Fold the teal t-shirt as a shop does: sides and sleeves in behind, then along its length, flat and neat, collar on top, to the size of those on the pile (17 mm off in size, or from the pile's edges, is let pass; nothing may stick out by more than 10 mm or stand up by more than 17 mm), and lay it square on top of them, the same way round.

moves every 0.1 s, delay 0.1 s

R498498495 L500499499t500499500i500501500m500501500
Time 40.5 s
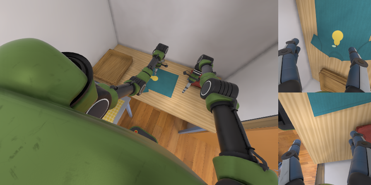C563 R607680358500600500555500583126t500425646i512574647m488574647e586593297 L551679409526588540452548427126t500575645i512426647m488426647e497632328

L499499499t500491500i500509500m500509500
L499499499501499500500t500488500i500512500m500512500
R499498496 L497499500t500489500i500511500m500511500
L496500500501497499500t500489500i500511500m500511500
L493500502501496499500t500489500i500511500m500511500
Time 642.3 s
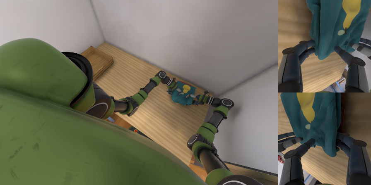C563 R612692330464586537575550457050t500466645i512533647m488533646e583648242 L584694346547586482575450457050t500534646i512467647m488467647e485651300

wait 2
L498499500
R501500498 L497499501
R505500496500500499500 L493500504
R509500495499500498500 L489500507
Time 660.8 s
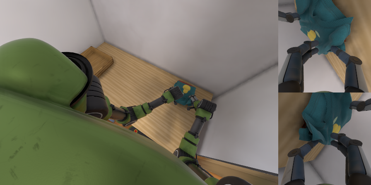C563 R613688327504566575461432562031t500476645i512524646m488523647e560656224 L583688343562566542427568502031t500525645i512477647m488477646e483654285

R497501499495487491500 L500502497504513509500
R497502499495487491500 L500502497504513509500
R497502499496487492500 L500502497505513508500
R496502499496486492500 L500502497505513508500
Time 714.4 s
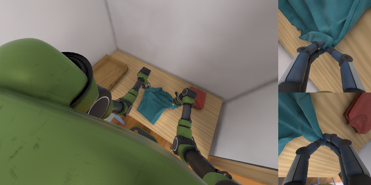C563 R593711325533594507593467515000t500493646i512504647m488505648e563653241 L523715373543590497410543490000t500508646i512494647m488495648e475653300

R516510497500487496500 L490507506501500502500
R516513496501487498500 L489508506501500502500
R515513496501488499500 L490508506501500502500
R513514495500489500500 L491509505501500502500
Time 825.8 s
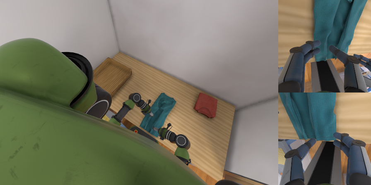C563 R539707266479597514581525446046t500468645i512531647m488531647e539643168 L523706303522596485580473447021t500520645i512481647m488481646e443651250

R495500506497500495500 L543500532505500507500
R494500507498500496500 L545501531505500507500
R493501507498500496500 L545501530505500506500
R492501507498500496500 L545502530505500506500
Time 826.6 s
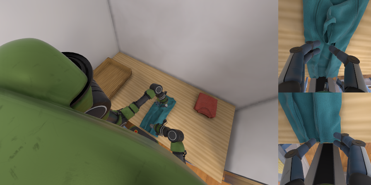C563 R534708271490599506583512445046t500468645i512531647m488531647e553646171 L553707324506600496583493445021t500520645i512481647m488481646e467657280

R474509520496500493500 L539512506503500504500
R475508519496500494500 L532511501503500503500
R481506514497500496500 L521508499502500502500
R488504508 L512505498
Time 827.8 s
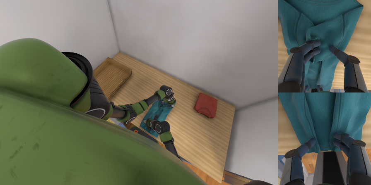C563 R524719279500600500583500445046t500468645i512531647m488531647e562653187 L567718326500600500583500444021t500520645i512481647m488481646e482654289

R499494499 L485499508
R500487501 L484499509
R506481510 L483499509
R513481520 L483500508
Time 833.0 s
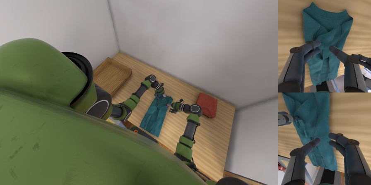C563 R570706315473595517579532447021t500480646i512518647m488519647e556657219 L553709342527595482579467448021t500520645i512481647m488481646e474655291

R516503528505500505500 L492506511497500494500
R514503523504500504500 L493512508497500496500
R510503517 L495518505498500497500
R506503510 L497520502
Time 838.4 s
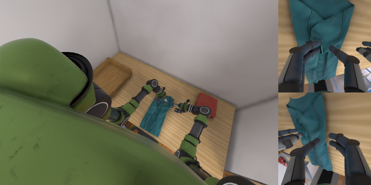C563 R581704312467592523576540449022t500480646i512519647m488519647e560657222 L556709329521597486581475446022t500520645i512481647m488480647e470656284

R498499485 L509518490
R496500490 L499518499
R494500494 L492516504
R493500496 L489512506
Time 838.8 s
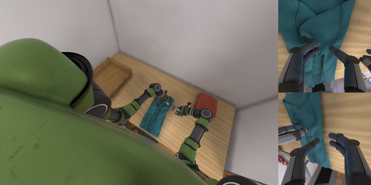C563 R580704307467592522576540449022t500480646i512519647m488519647e558657219 L558714327520597487581476446022t500520645i512481647m488480647e471656284

R493499499 L489510506
R494499501 L491506505
R494499502 L494504503
R495499502
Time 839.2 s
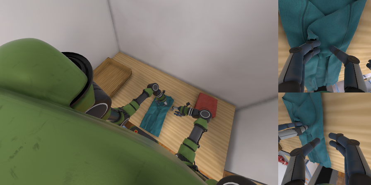C563 R578704307467592522576540449022t500480646i512519647m488519647e557657218 L555718329520597487581476446022t500520645i512481647m488481647e470656284

R494499503 L499499500
R494500503 L499491500
R493500504 L497483500
R492500504 L489475502
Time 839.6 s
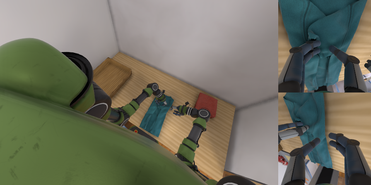C563 R576704308467592522576540449022t500480646i512519647m488519647e556657218 L554716329520597487581476446022t500520645i512481646m488481647e470656284

R491499504 L481471504
R491499505 L471473505499500498500
R491499504 L467478504498500497500
R494499503 L474487502
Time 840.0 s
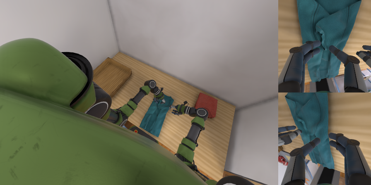C563 R573704310467592522576540449022t500480646i512519647m488519647e556657218 L546706331522597486580474447022t500520645i512481646m488481647e466657280

hold
hold
hold
hold
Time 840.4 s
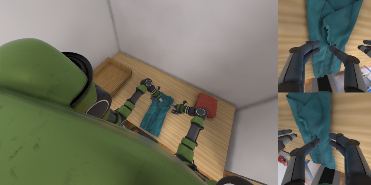C563 R573704311467592522576540449022t500480646i512519647m488519647e556657218 L543705331523596485580473447022t500520645i512481646m488481647e465657279

hold
L499499499
hold
L499499499
L499499499
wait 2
B496500500
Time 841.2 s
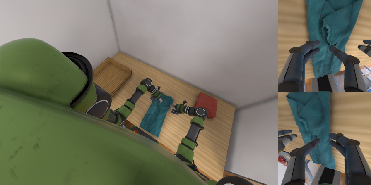C563 R573704311467592522576540449022t500480646i512519647m488519647e556657218 L543705331523596485580473447022t500520645i512481646m488481647e465657279

B484501500
B469502500
B455503500
B448503500
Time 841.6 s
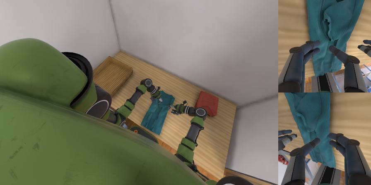C563 R571705309467592522576540449022t500480646i512519647m488519647e555657217 L541705329522596485580473447022t500520645i512481646m488481647e464657278

B447503500
B454503500
B466502500
B483501500
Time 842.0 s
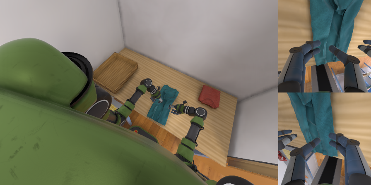C563 R574704312467592523576540449022t500480646i512519647m488519647e559657222 L544704332523596486580473447022t500520645i512481646m488481647e468657283

hold
hold
hold
hold
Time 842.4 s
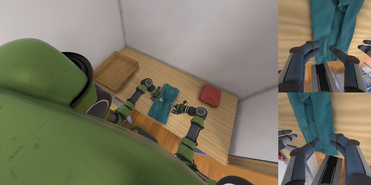C563 R572705310467592522576540449022t500480646i512519647m488519647e556657217 L542705331523596485580473447022t500520645i512481646m488481647e464657278

hold
hold
R499500499
hold
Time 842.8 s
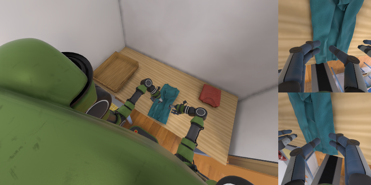C563 R573704311467592522576540449022t500480646i512519647m488519647e557657218 L543705331523596485580473447022t500520645i512481646m488481647e465657280

hold
hold
hold
Rt500498500i500502500m500501500 Lt500502500i500498500m500498500
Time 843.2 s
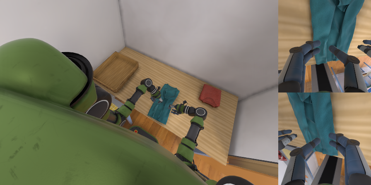C563 R573704311467592522576540449022t500480646i512519647m488519647e556657218 L543705331523596485580473447022t500520645i512481646m488481647e465657279

R499499498501498499500t500490500i500510500m500510500 L498499498501502500500t500511500i500489500m500490500
R499499496502496497500t500482500i500518500m500518500 L497499497503504499500t500519500i500481500m500482500
R498499494503493495500t500481500i500520500m500519500 L496499495505507499500t500519500i500480500m500481500
R497499491505490493500 L494499493508509499500
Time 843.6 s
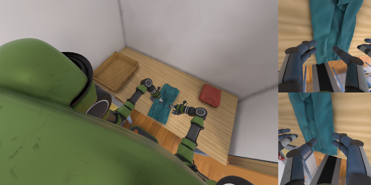C563 R573704310468592522579539452046t500468646i512531647m488531647e556657218 L542705331523596486579473444047t500533645i512469647m488469647e465657279

R496498489506488491500m500507500 L492498490510512499500
R495498488507486490500 L491497489511514498500
R495498487507486489500i500501500 L490497489511514498500i500499500
R495498487507485489500 L490498490511514498500
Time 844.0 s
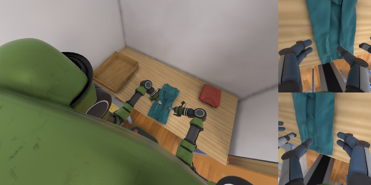C563 R572704307475593525588533467065t500458646i512541647m488540647e554657215 L540704328523597494569479430065t500541645i512459646m488460647e462657276

R496498487507485489500 L490498490512515499500
R496498488507485489500 L490498490512515499500
R496499487507485489500 L491498489511515499500
R496499487507485489500 L490498489511514498500
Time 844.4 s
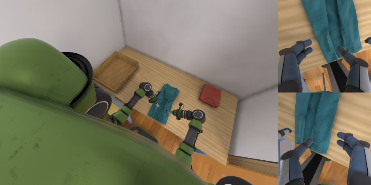C563 R570703303483594529596522486065t500458646i512541647m488541647e552657211 L536704325525597504555489417065t500542645i512459646m488460647e459657271

R495498487507485489500 L490498489511514498500
R495498487507485489500 L490498489511515498500
R495498487507485489500 L490498490512515498500
R496499487507485489500 L490499489512515498500
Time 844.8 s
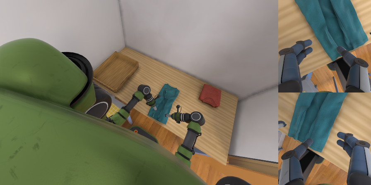C563 R569703299490593535599509505065t500458646i512541647m488541647e549657206 L533703322529595512539500408065t500542645i512459646m488460647e454656267

R495499487507485489500 L491499489512514499500
R494501487507485490500 L491500488511515499500
R493501488506485490500 L492501487510515499500
R492503488505484490500 L493503486509516500500
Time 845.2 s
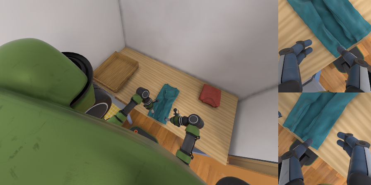C563 R568703295494591542597495524065t500458646i512541647m488541647e547656201 L530703318534592520522513403065t500542645i512459646m488460647e449655262

R491504489504484490500 L494505485509516500500
R490506489504484490500 L495505484509516500500
R489506489504484490500 L495506484509516500500
R489506489504483490500 L495506483509516501500
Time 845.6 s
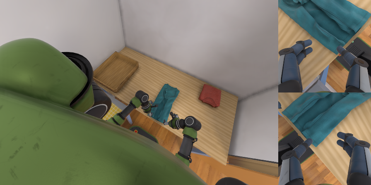C563 R564705291497589546588480543065t500458646i512541647m488541647e545654195 L528705313539589524501525403065t500542645i512459646m488460647e443654258

R489506489504483490500 L495507483508516501500
R489507489504483490500 L495506484508516501500
R489507490504484490500 L495507484508517500500
R489507490503484490500 L495507484509517500500
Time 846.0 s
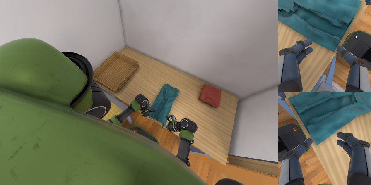C563 R561707287498587550574468559065t500458646i512541647m488541647e545653189 L527707307542587524482535408065t500542645i512459646m488460647e438652257

R490508491503484490500 L496509485509516500500
R491511492504484491500 L497511487508515500500
R492515494504485491500 L498515489508514500500
R493519497504488493500 L500519491507512500500
